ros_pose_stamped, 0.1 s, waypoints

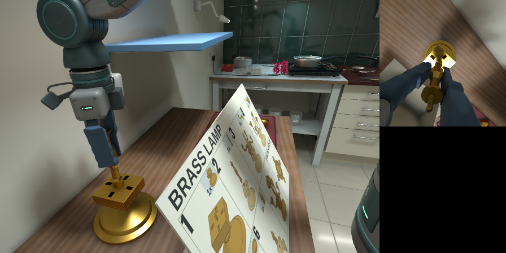R 649 331 177, 0 0 -100, 68 -73 0, 26. Base. Camera 300 524 412, 53 -72 -45, -82 -57 -5
pose: {position: {x: 0.6489, y: 0.3314, z: 0.1773}, orientation: {x: -0.930, y: -0.368, z: -0.002, w: 0.001}}
gripper: {position: 0.0261}
base: {forward: 0.0000, left: 0.0000, turn_left: 0.000}

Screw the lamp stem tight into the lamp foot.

pose: {position: {x: 0.6498, y: 0.3308, z: 0.1777}, orientation: {x: -0.928, y: -0.373, z: 0.000, w: -0.001}}
gripper: {position: 0.0392}
base: {forward: 0.0002, left: 0.0011, turn_left: 0.000}
